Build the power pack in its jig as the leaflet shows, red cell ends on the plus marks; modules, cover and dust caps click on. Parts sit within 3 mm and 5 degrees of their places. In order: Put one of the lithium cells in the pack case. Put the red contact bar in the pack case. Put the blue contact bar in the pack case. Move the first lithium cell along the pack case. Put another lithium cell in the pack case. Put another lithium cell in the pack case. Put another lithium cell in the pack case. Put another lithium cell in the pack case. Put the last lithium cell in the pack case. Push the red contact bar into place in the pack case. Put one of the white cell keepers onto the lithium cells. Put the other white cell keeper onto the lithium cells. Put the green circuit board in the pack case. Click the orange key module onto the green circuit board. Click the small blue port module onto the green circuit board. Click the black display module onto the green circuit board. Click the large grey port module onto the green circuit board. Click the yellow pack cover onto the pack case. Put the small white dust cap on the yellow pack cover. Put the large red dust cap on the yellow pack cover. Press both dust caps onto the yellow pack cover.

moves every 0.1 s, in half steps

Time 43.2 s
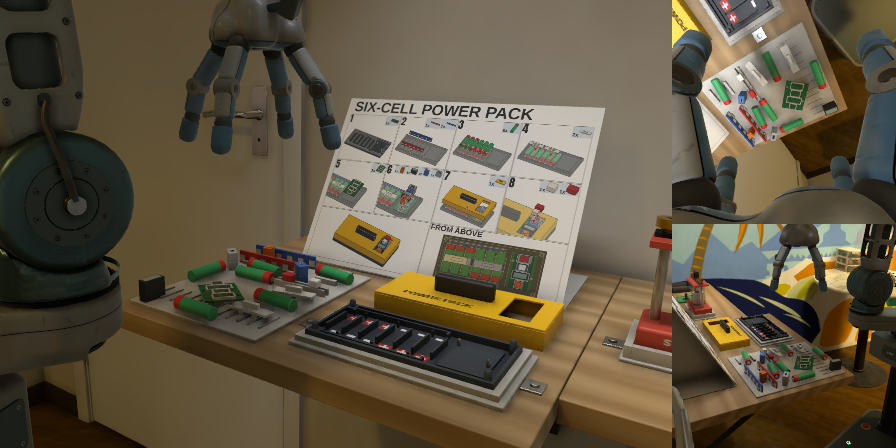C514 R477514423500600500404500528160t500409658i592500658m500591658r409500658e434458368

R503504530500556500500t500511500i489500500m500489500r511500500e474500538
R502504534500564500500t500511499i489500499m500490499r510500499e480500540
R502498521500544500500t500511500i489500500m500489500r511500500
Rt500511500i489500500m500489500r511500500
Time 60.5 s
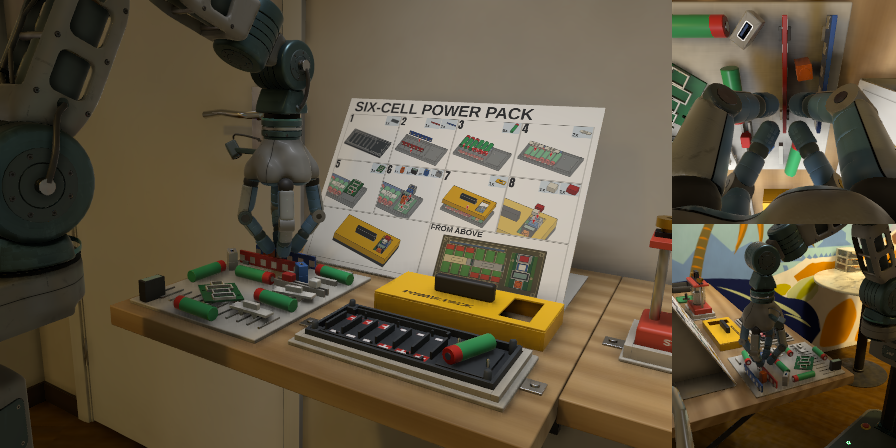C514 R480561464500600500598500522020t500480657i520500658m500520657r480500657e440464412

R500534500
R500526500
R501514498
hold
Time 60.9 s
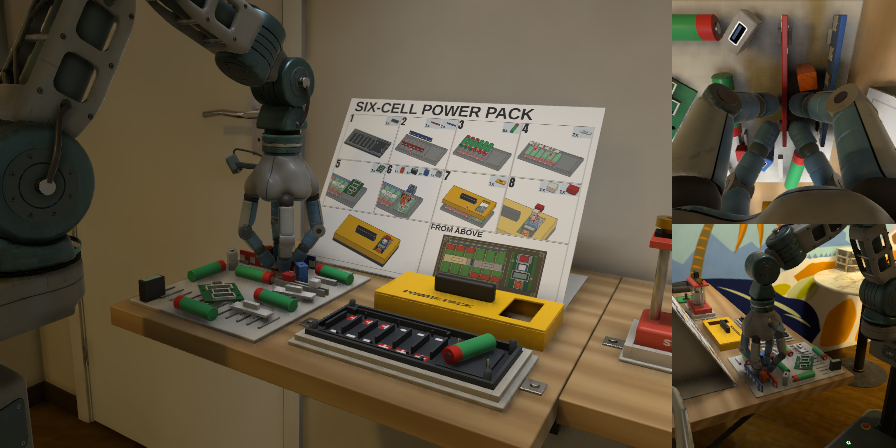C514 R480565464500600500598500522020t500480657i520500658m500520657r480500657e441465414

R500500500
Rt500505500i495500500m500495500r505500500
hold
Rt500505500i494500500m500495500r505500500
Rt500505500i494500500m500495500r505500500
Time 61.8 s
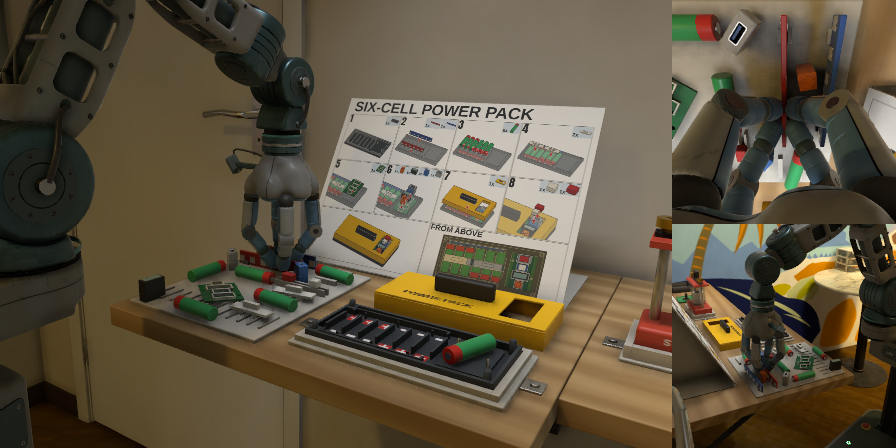C514 R480565464500600500598500522009t500486657i514500658m500515657r486500658e441465414

Rt500509495i485500491m500486492
hold
Ri486500492
hold
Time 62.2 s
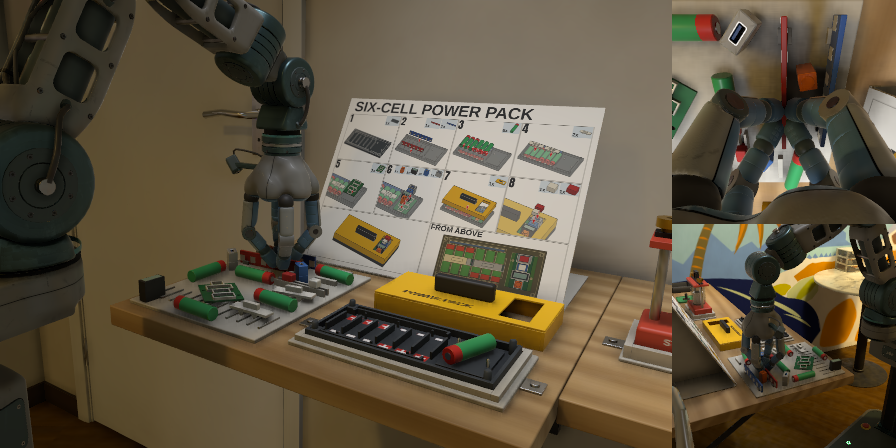C514 R480565464500600500598500522006t500487656i513500657m500513656r488500656e441465414

hold
R500478500
R504456495
R515442471
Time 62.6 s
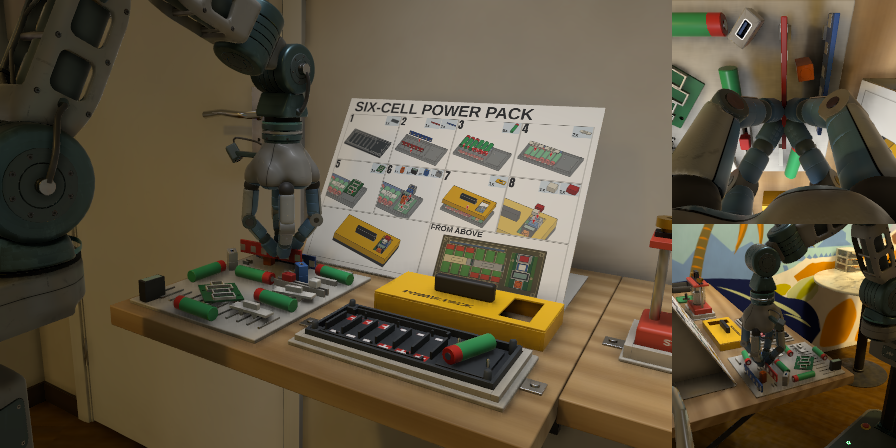C514 R480559463500600500598500522006t500487656i513500657m500513656r487500656e440464412

R528444444
R542462417
R549486400
R554498391
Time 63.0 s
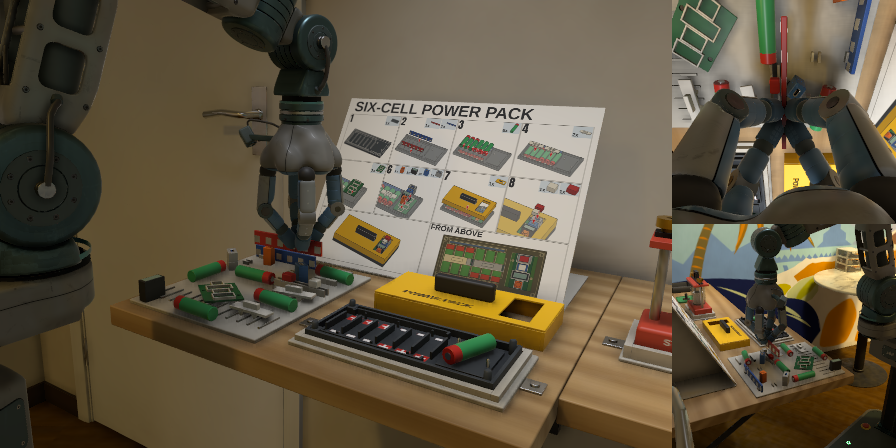C514 R488553448500600500598500522006t500487656i513500657m500513656r487500656e440461401

R555500389500500500500
R556500390
R556500392
R554500391
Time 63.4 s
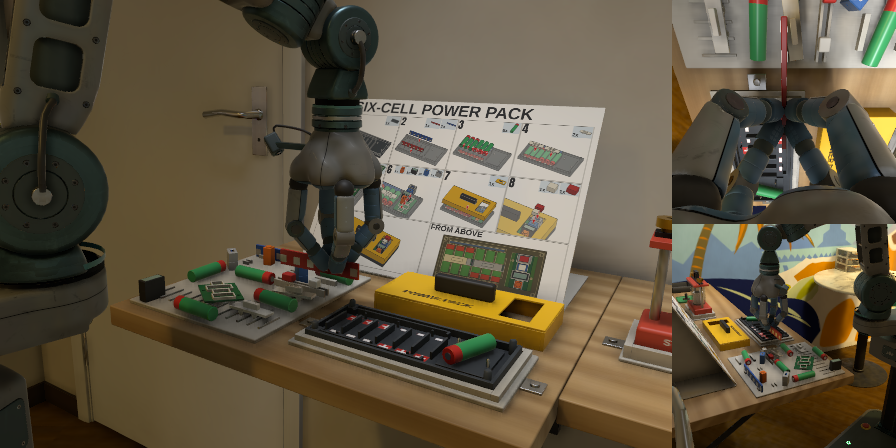C514 R502553422500600501598500522006t500487656i513500657m500513656r487500656e443459390

R552500390
R553500395
R548504404
R539516420500500500500
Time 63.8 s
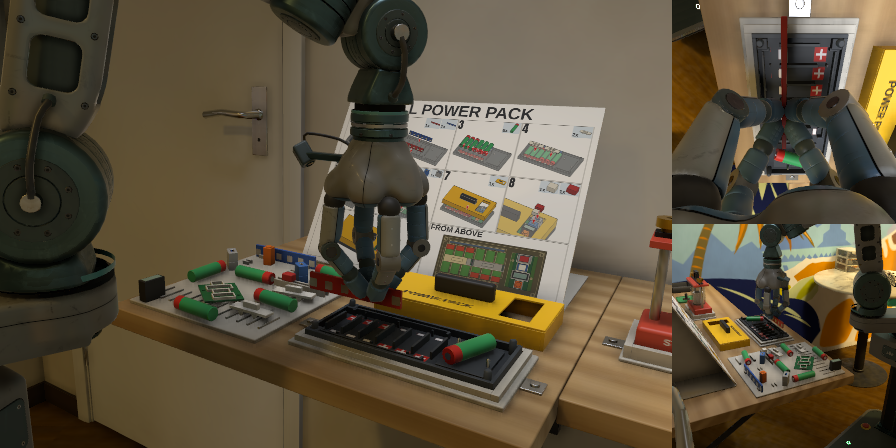C514 R511553403500600501598500522006t500487656i513500657m500513656r487500656e448459381

R531530440
R519536466
R507534485
R501520496
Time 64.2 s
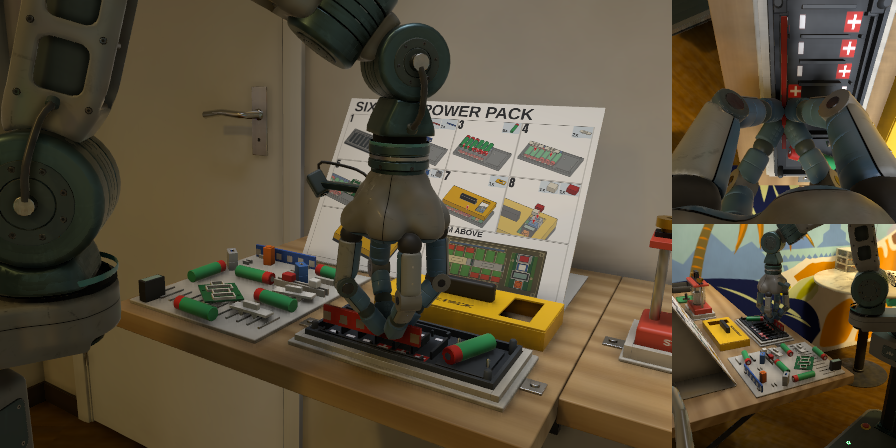C514 R516561394500600501598500522006t500487656i513500657m500513656r487500656e454460379

hold
hold
hold
hold
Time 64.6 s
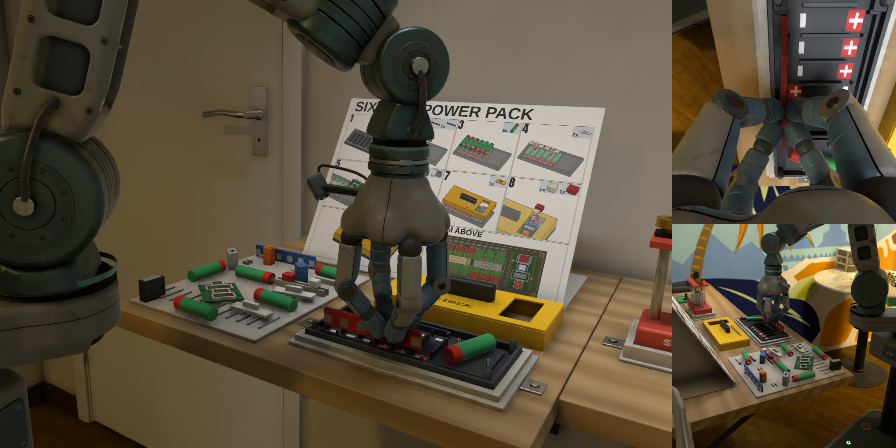C514 R516561394500600501598500522006t500487656i513500657m500513656r487500656e455460379

R498504501503500505500
R498506501506500508500
R500508500
R501508498501500502500
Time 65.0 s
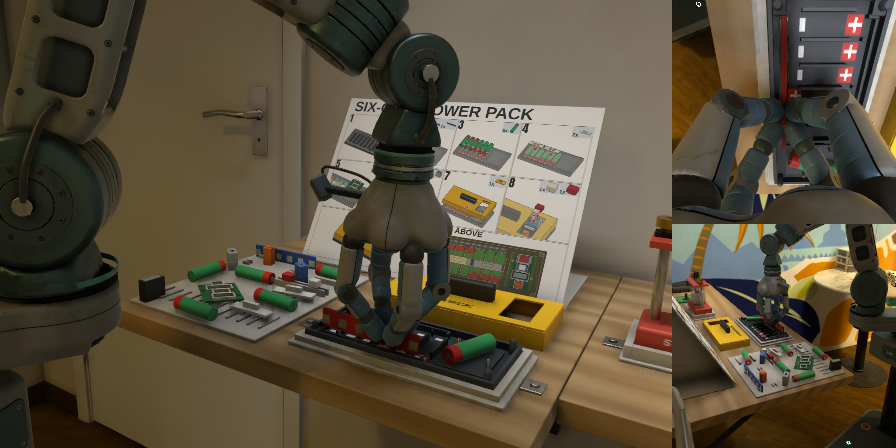C514 R515562394496600503598503522006t500487656i513500657m500513656r487500656e457461378

R502506499
R505504497
R502504499499500498500
R498504499498500493500
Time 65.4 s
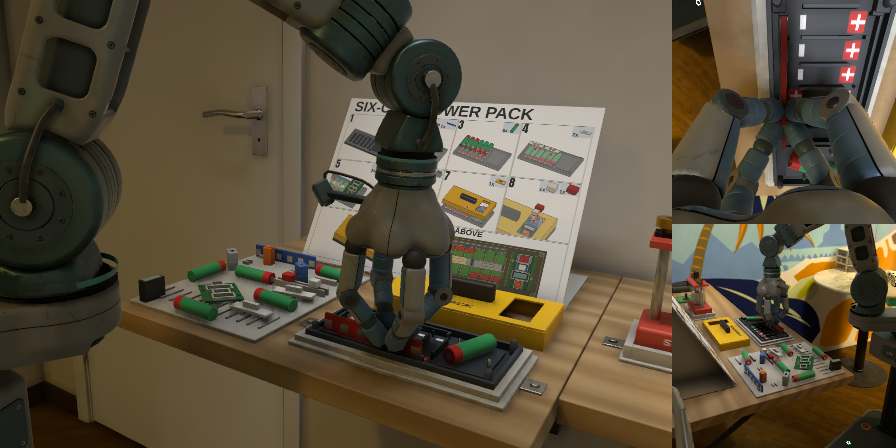C514 R516563394497600503598502522006t500487656i513500657m500513656r487500656e458461378

R498506501496500493500
R498504501
R498504501
hold
hold
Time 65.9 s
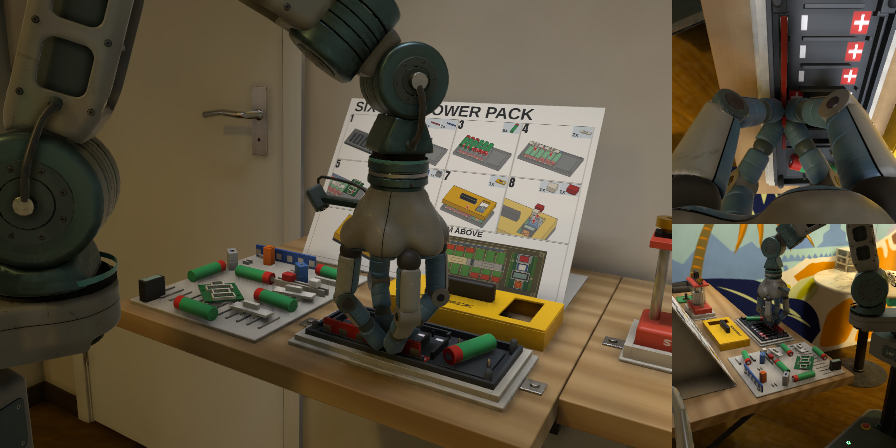C514 R516564394500600501598500522006t500487656i513500657m500513656r487500656e456461379

Rt500504498i493500496m500494497r506500497
Rt500499500i500500501m500499500r500500501
Rt500498500i502500500m500502500r498500500
Rt500496500i504500500m500504500r496500500
Rt500493500i507500499m500507500r492500500
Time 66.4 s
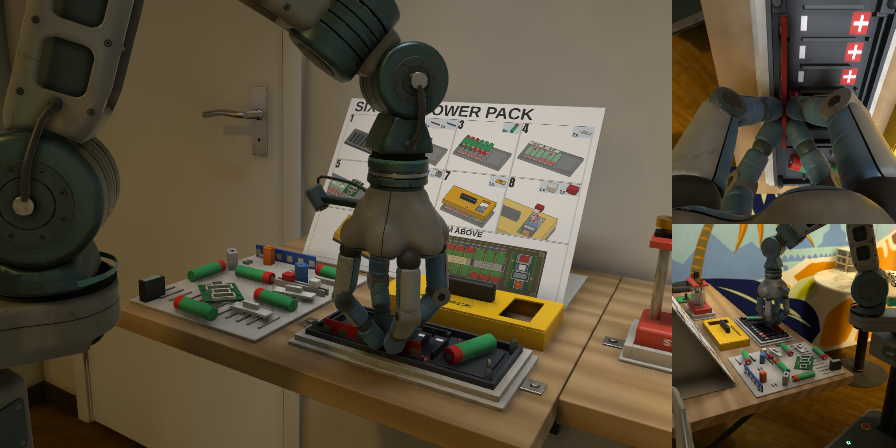C514 R516564394500600501598500522011t500485656i516500658m500516657r486500656e456461379

R500502500t500492501i507500499m500507500r491500501
Rt500492501i505500500r491500501
Rm500502501r492500502
Rt500495502i500500501r493500502
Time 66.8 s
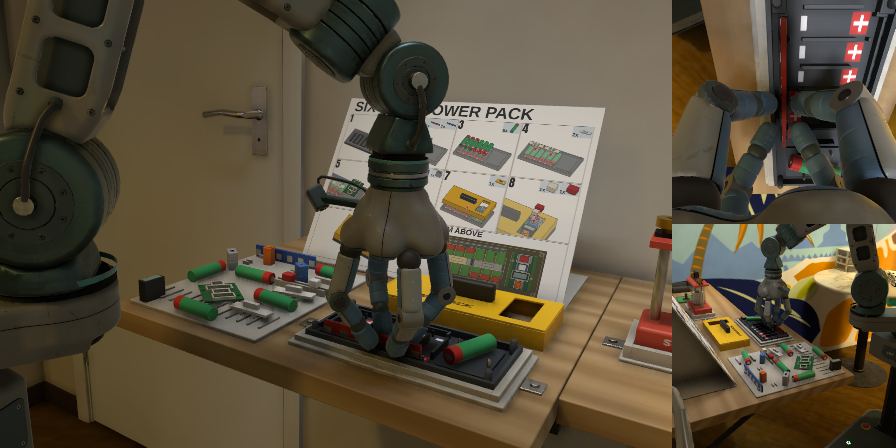C514 R516564394500600501598500522025t500478656i522500657m500522657r479500656e456461379

Rt500501500i497500499m500497499r501500500
Rt500506498i491500496m500491496r509500497
Rt500510496i486500493m500486493r515500494
hold
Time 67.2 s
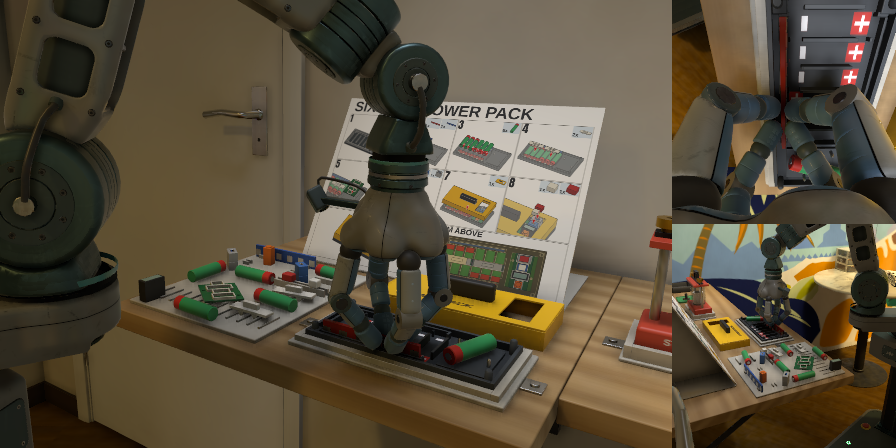C514 R516564394500600501598500522010t500484654i513500653m500513654r485500654e456461379

Rt500496503i508500504m500508504r493500504
Rt500490504i513500505m500513505r488500504
Rt500490504i514500505m500514505r487500504
Rt500491502i506500501m500506501r489500503
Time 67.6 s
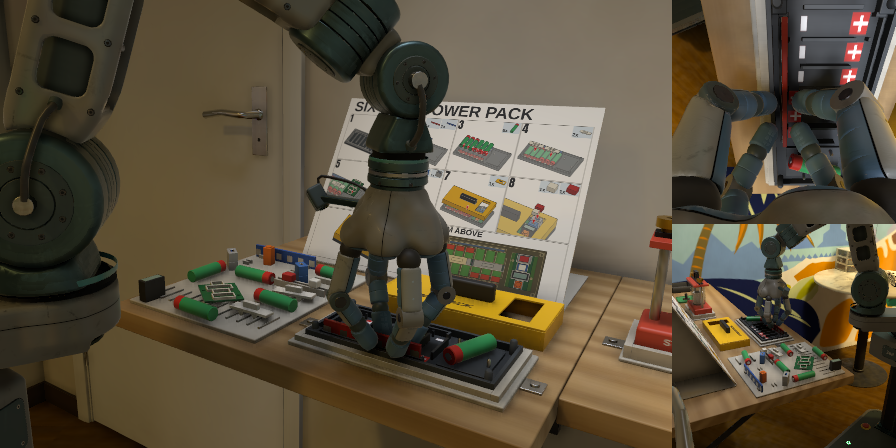C514 R516564394500600501598500522026t500478657i524500658m500523657r478500657e456461379

Ri501500500
Rt500499500r499500500
Rt500503499i499500500r503500499
Rr504500499
hold
Rt500501500m500503502
R499498502r501500500
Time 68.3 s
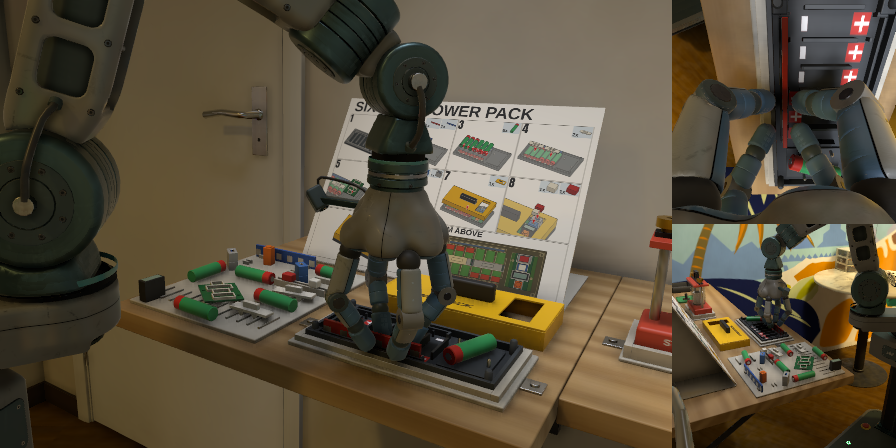C514 R515564394500600501598500522028t500475657i524500657m500523657r475500658e456461379

R497482510
R494466521t500505500i495500500m500497501r505500500
R484464547m500494500r505500500
R472472573t500505500i495500500m500494499r506500500
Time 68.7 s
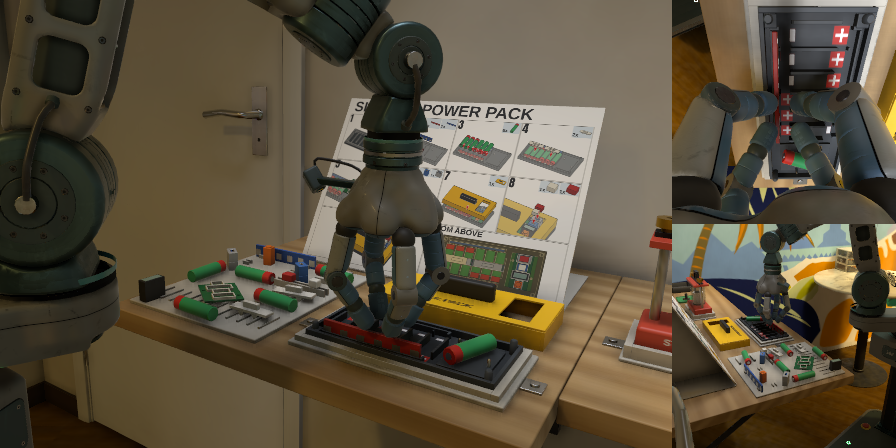C514 R514559399500600501598500522023t500479658i520500657m500522658r479500658e452460381

R465482596t500506497i491500496m500489495r510500496
R460492605t500501500i499500500m500498499r502500499
R459498607t500500501r499500501
R461500607m500503502r497500502
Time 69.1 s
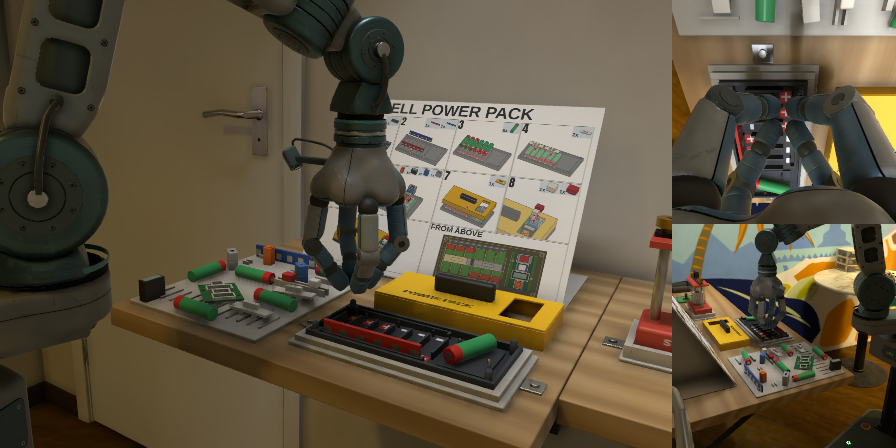C514 R506556420500600501598500522015t500482657i516500657m500516656r484500656e448460390

R459500607500500500500
R459500607
R461500607
R461500607
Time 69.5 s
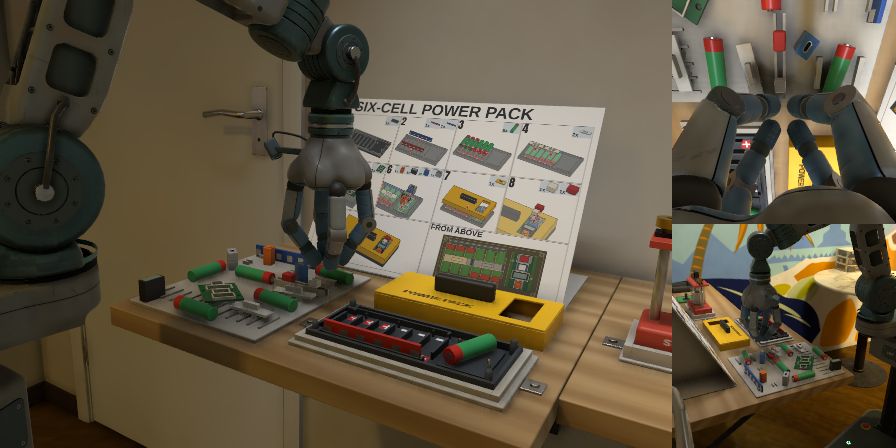C514 R497556443500600500598500522016t500482658i518500657m500518658r482500658e446462401

R460500603500500500500
R464500598t500498500i502500501m500502500r498500500
R468502586
R474506573i502500500
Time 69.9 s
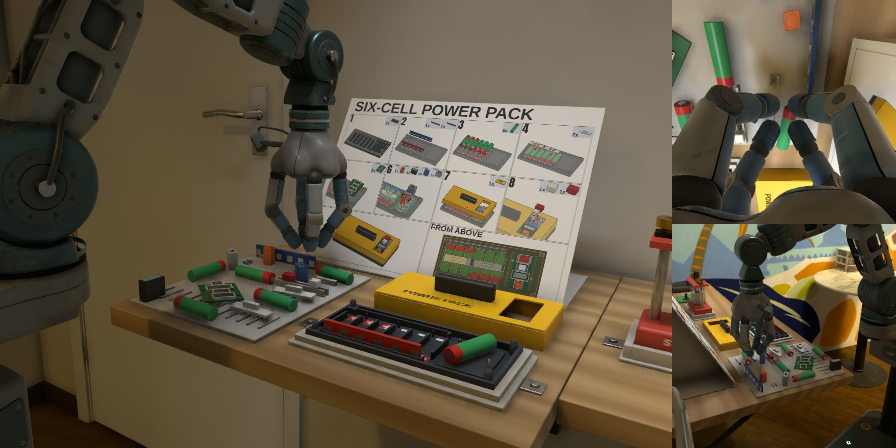C514 R489556463500600500598500521019t500481658i519500658m500519658r481500658e445466413

R479508554
R486510540
R494508521
hold
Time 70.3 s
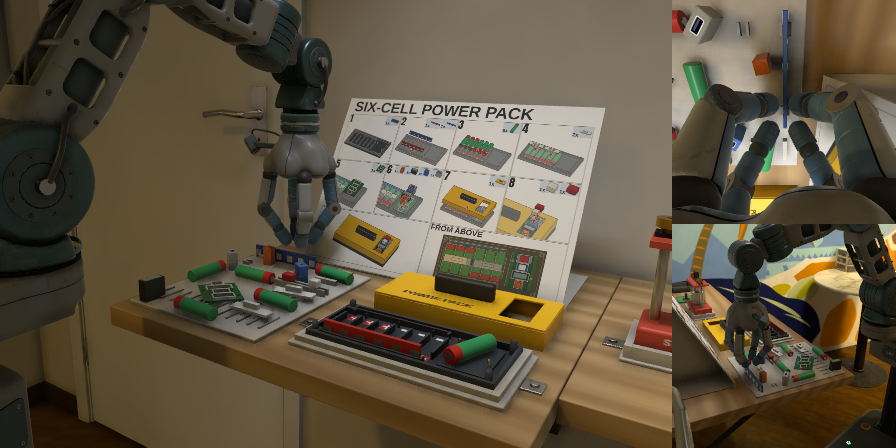C514 R486558472500600500598500521020t500480658i520500657m500520658r480500658e445469418

hold
hold
R501516498
R500532500
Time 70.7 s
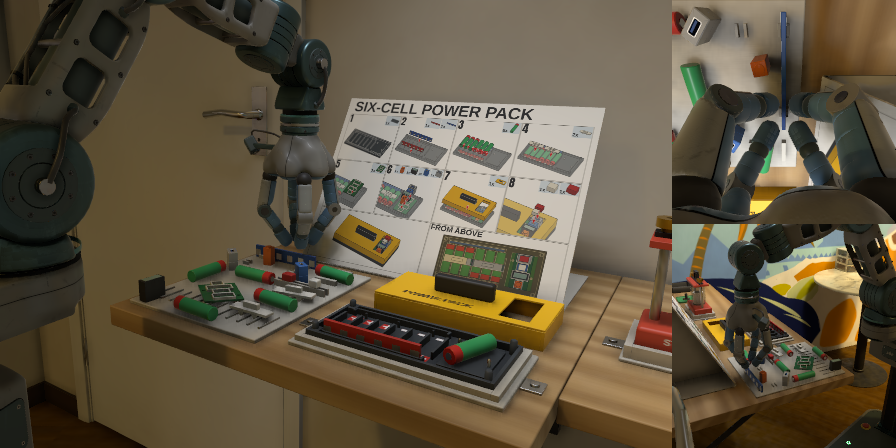C514 R486558473500600501598500522020t500480658i520500657m500520658r480500658e445469419

R500534500
R500526500
R500514500
hold
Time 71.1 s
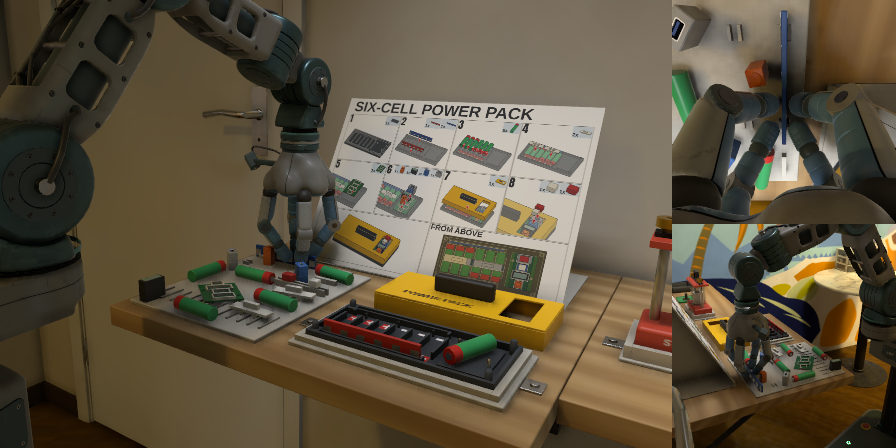C514 R486565472500600500598500522020t500480658i520500657m500520658r480500658e446470420

hold
Rt500506500i495500500m500495500r506500500
hold
Rt500506500i495500500m500495500r506500500
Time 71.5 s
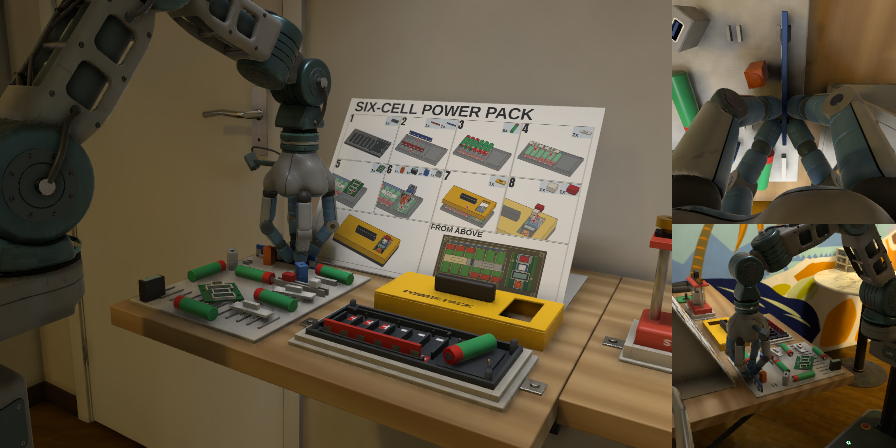C514 R486565473500600500598500522013t500485658i517500658m500517658r484500658e446470420

Rt500506500i495500500m500494500r506500500
Rt500502499i499500499m500498499r502500499
Rt500505497i493500496m500493496r507500496
Rt500509494i487500492m500487492r512500492
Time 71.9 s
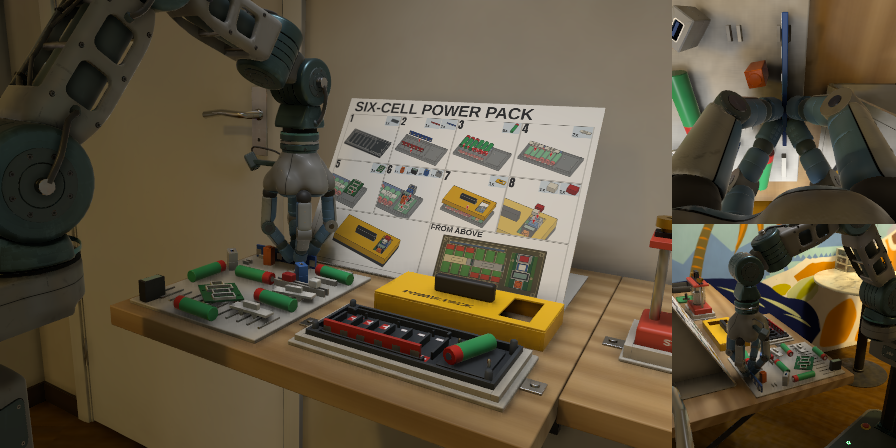C514 R486565473500600500598500522008t500487658i515500657m500515658r487500657e446470420

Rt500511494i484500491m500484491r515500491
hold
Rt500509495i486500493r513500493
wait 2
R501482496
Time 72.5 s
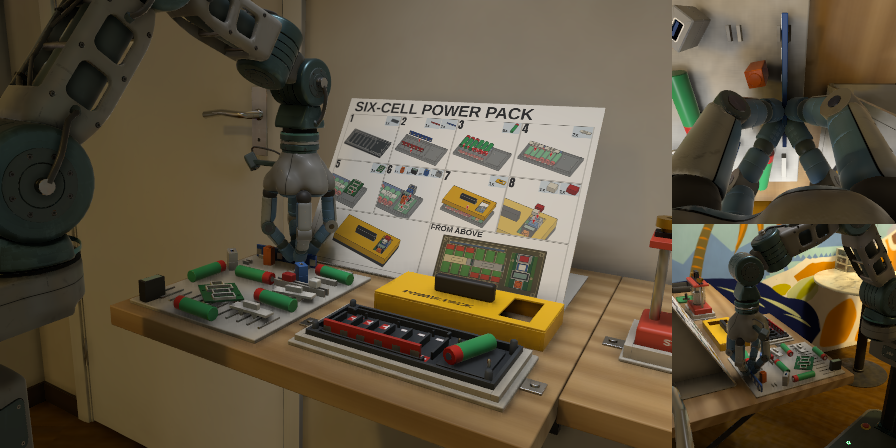C514 R486565472500600500598500522006t500488657i514500657m500514657r488500657e446470420

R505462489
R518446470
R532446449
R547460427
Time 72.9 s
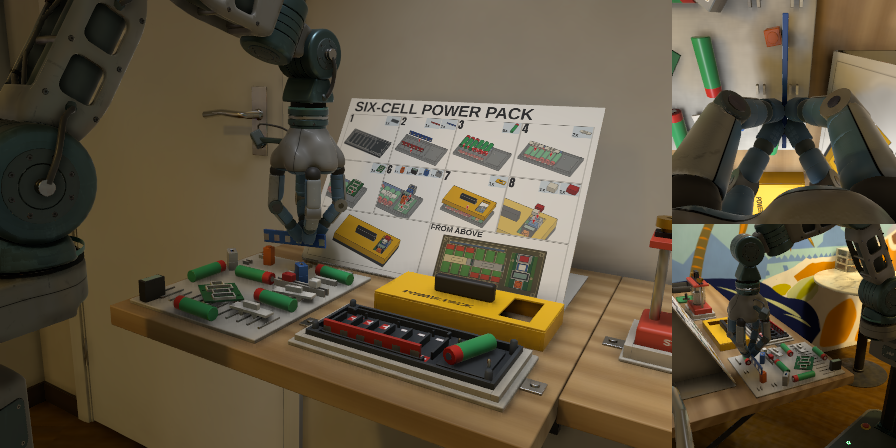C514 R491554465500600501598500522006t500488657i513500657m500513657r488500657e445467414

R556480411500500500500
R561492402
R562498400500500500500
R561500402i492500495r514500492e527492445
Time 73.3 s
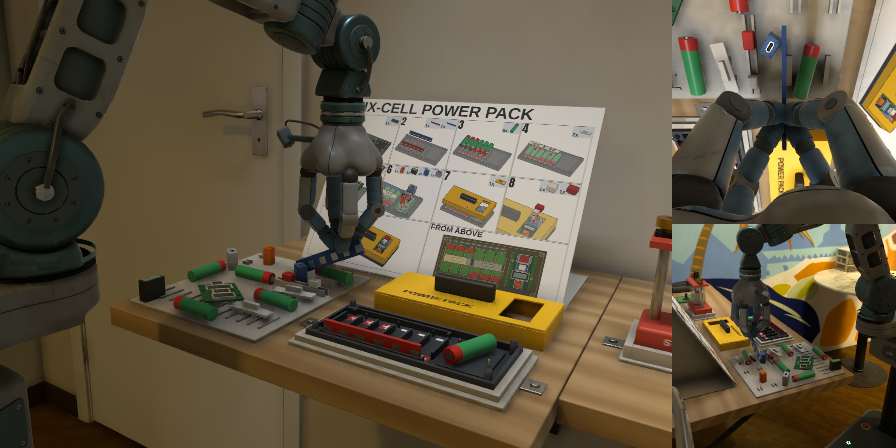C514 R504553444500600501598500522003t500491656i508500654m500513657r488500657e449464403

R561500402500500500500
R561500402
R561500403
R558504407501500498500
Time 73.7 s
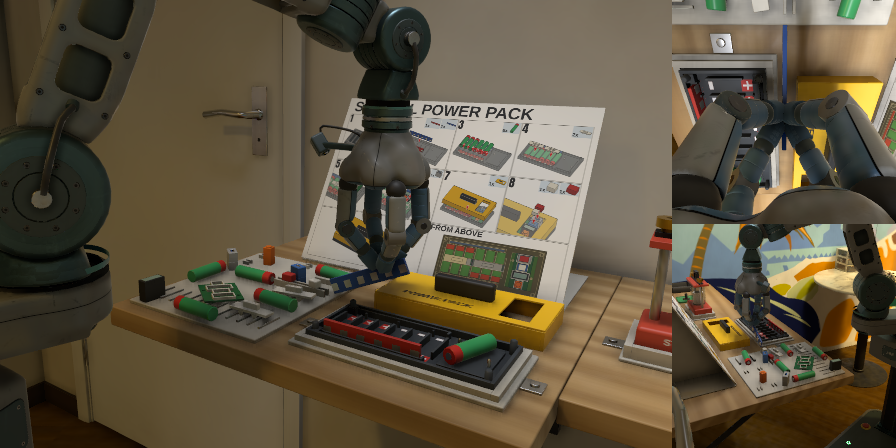C514 R517553423500600502598499522004t500490656i509500654m500513657r488500657e455463393

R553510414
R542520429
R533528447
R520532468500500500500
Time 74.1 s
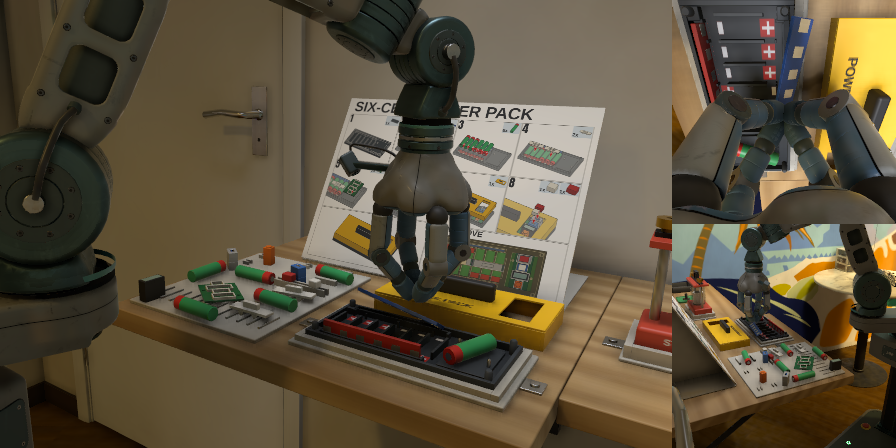C514 R525557411501600502598499522002t500490656i510500654m500511656r490500656e462464386

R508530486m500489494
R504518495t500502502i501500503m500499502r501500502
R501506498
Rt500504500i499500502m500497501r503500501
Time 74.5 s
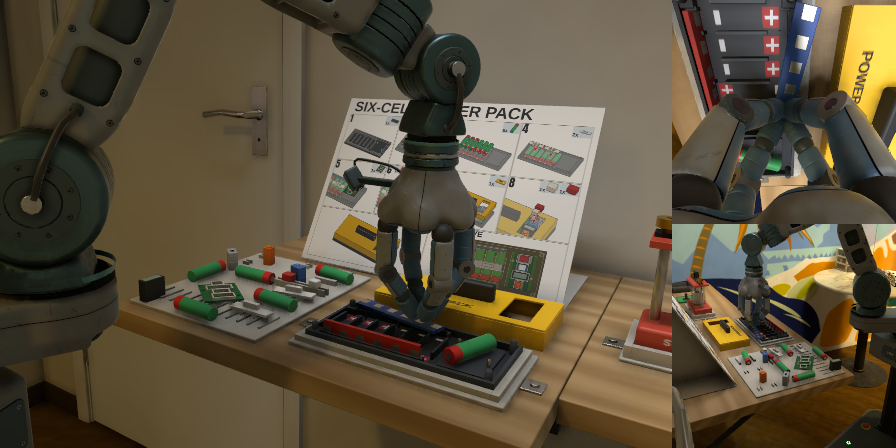C514 R526561408501600503598499522004t500489659i512500657m500512658r488500659e464465386

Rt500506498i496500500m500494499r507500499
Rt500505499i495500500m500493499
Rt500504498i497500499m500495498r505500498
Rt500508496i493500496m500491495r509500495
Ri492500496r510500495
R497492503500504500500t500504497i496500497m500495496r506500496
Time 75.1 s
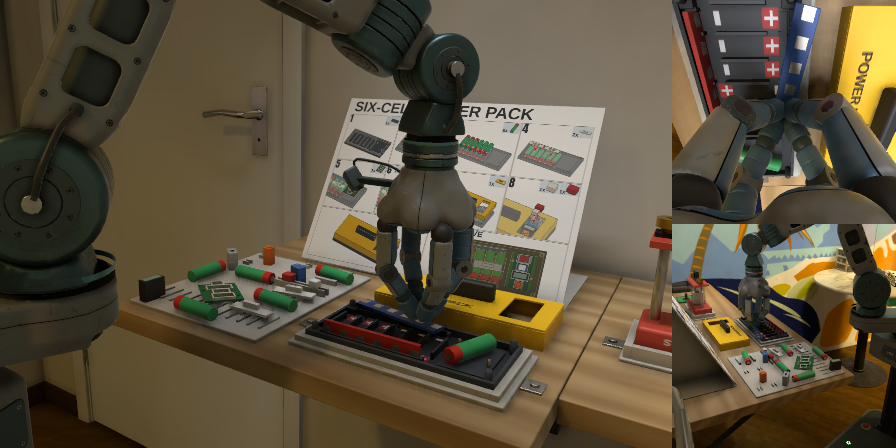C514 R526561409501600503598499522002t500490659i511500658m500511659r489500659e464465386

R491482508500510500500t500494498i506500499m500505498r495500498
R485482514498516501500t500483499i516500499m500514499r485500498
R482486519498522501500t500483499i517500500m500516499r484500499
R481492521498524501500t500489500i512500500m500512500
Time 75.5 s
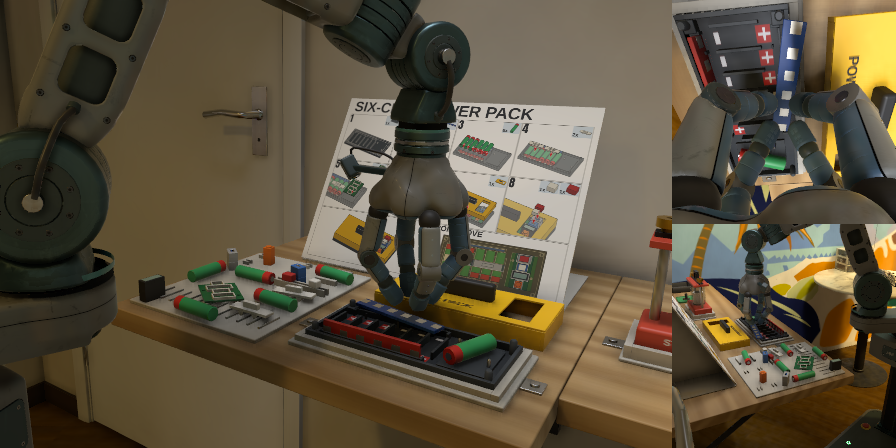C514 R523558411501600502599499511027t500475658i523500657m500522658r478500657e461464387

R482496518498522501500i505500500
R488500513498514501500
hold
hold
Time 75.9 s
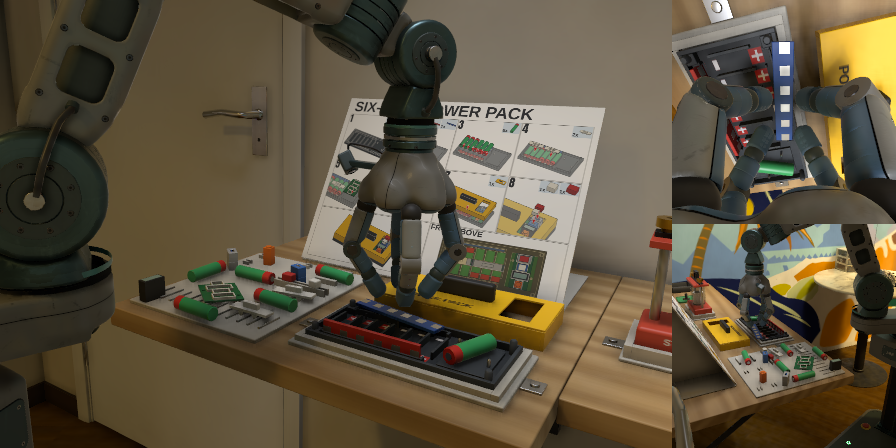C514 R521557414500600500600500500037t500472658i528500657m500528658r472500657e459463389

R501516498
R501532498500498500500
R501534498
R500526500
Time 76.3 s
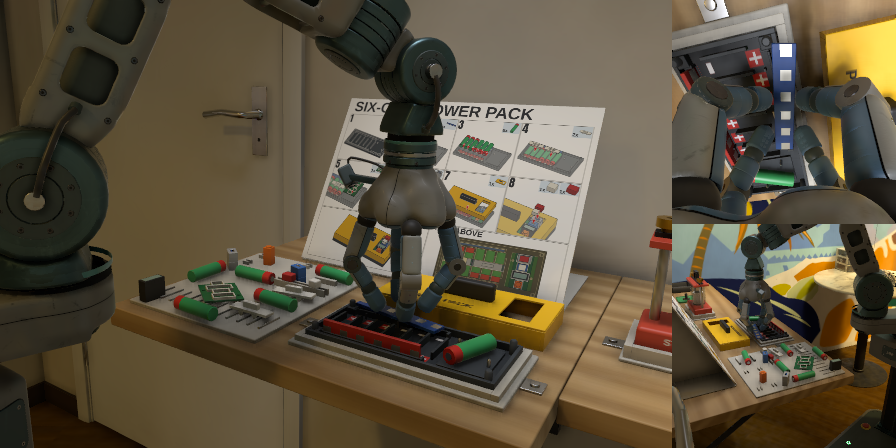C514 R521562414500600500600500501037t500472658i528500657m500528658r472500657e461464390

R500514500
hold
Rt500504500i495500500m500495500r505500500
hold
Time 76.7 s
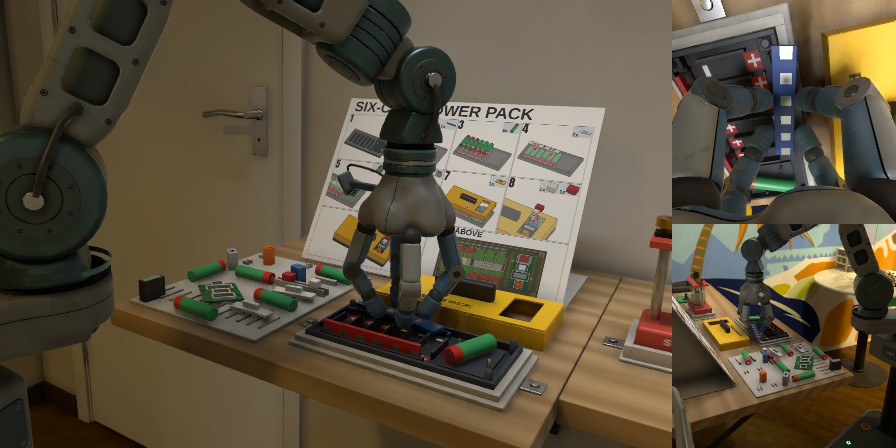C514 R521564414500600500600500501036t500472657i528500657m500528658r472500657e462465390

Rt500505500i495500500m500495500r505500500
Rt500505500i495500500m500495500r505500500
Rt500501500i497500499m500497499r503500499
Rt500503498i493500497m500492496r507500496
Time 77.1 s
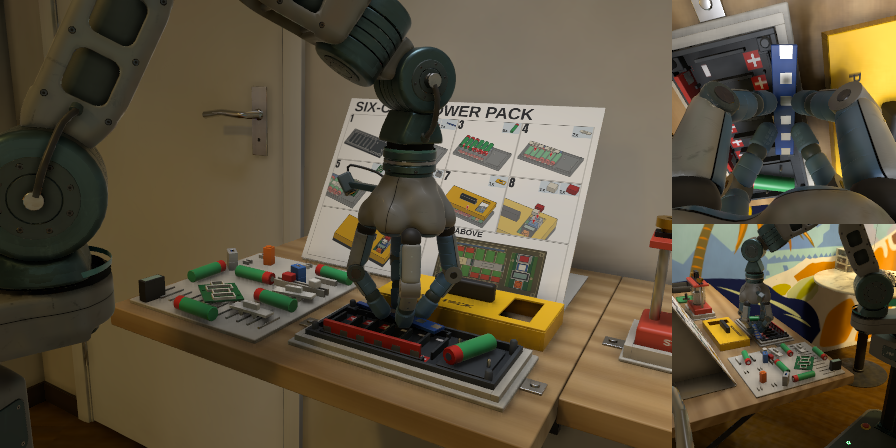C514 R521564414500600500600500501027t500477658i522500658m500523658r477500658e462465390

Ri493500496r507500496
R498502499t500503498r507500497
Rt500503498i495500497m500494497r506500497
Ri494500497m500493497r508500497
Rt500504498i492500496m500492496r509500496
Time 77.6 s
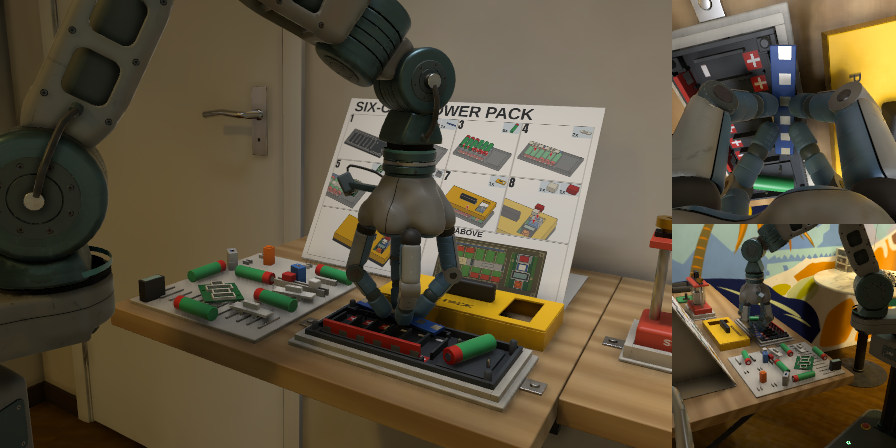C514 R521564414500600500600500501021t500479655i519500656m500520656r480500656e462465390

Rm500491496
R500498500
R502484501500502500500
R508468500500506500500
R527456500500524500500
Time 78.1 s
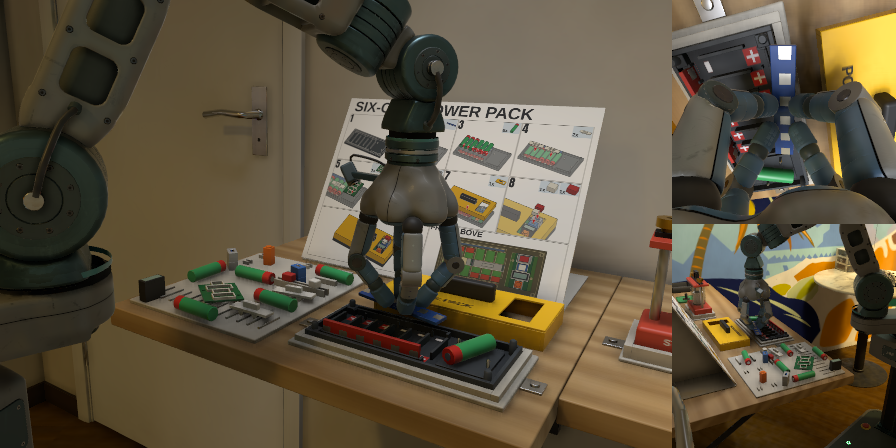C514 R521561414500600500600500499021t500479655i519500655m500520656r480500656e461464390

R550456501500546500500
R572472503500566500500
R585490503500578500500
R591500503500584500500
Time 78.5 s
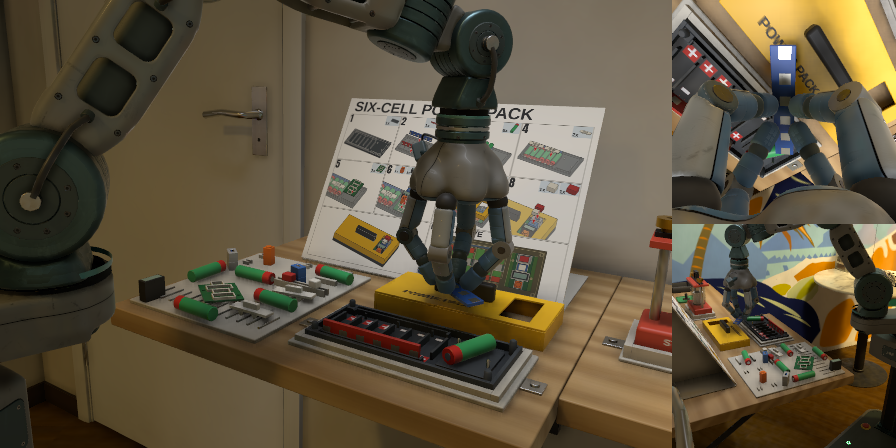C514 R537554414499600500586500449021t500479655i519500655m500520656r480500656e470470392

R591502503501584498500
R587502503501582498500
R583502502501576498500
R571504501501564498500
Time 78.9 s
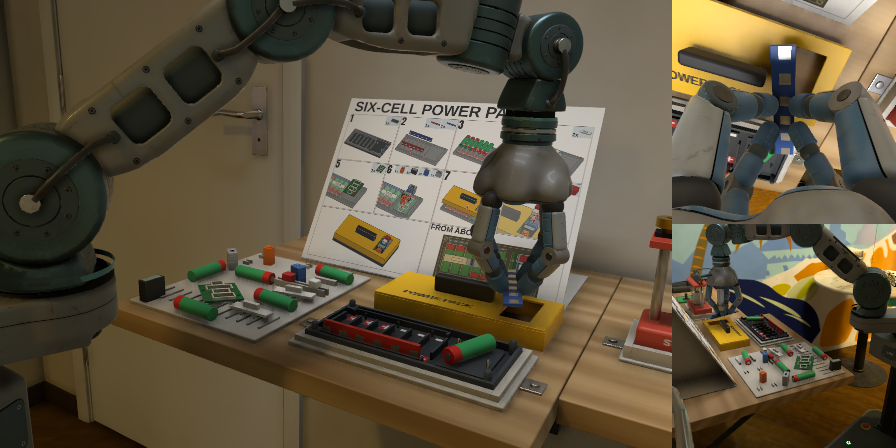C514 R555555415499600500544500410021t500479655i519500655m500520656r480500656e485483393

R558508501501554498500
R541518502501538498500
R527524502501522498500
R512516502501510498500
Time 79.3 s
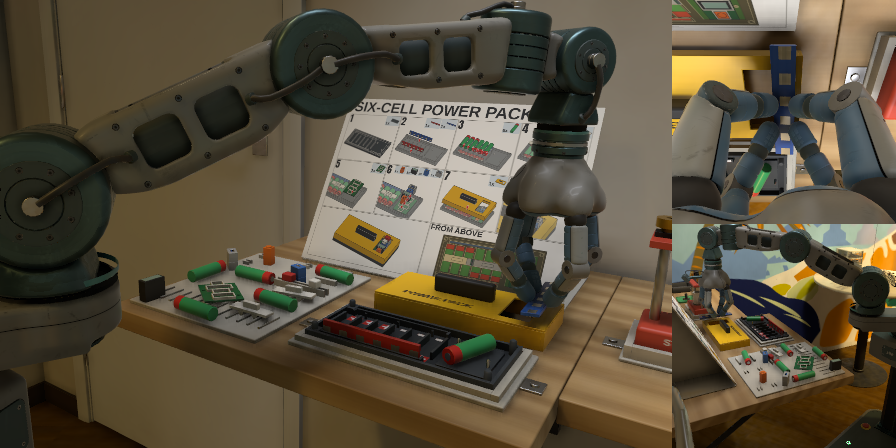C514 R563559415499600500521500402021t500479655i519500655m500520656r480500656e494496393

hold
hold
R500506500500498500500
R500514500501498502500
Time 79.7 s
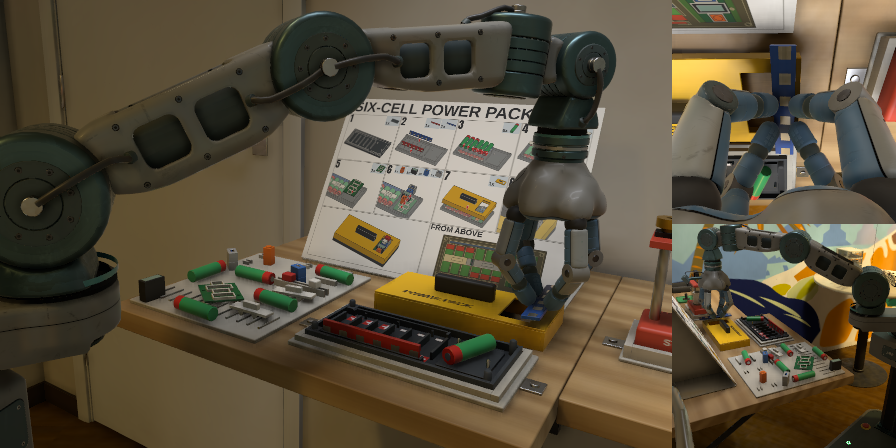C514 R563559415500600500521500402021t500479655i519500655m500520656r480500656e495496393

R500518500501500504500
R501514498i492500497
R499506502500498500500t500502499i495500498m500495497r506500497
R497500503499496496500t500496501i503500501m500503500r498500500
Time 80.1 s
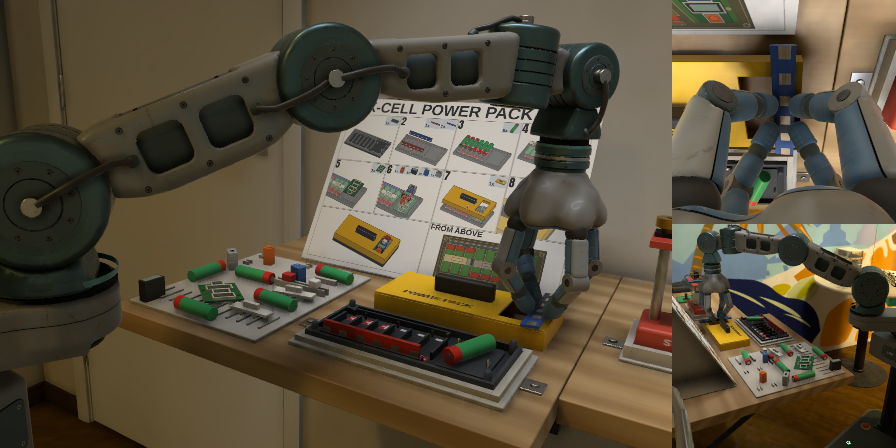C514 R563562415498600500522501402021t500479655i519500656m500520656r480500656e496499392

Rt500493502i508500502m500508501r493500501
R498498501t500493502i509500502m500508502r492500502
hold
Rm500503501r496500501
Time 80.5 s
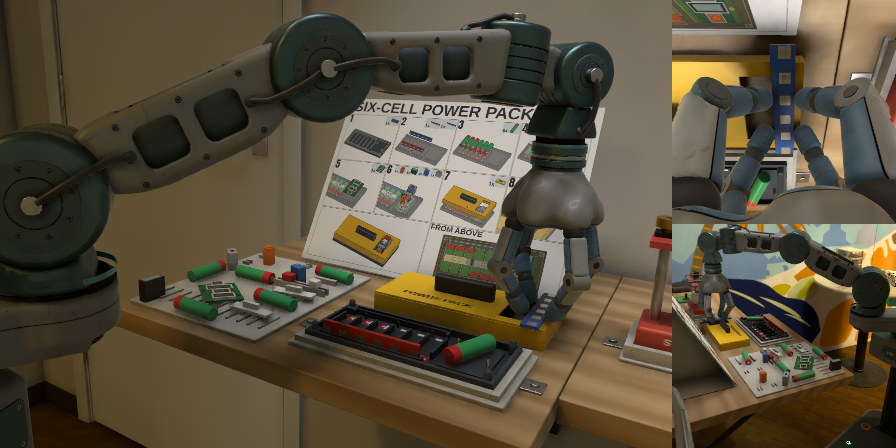C514 R563562415500600500522500403036t500472657i528500657m500527657r473500658e494497394

R499500504499500496500t500499500r498500500e489496515
R499502504496500493500t500499500i501500500m500502500r498500500
R494504505490500484500t500499500i501500500
R495506503484500476500t500499500i501500500
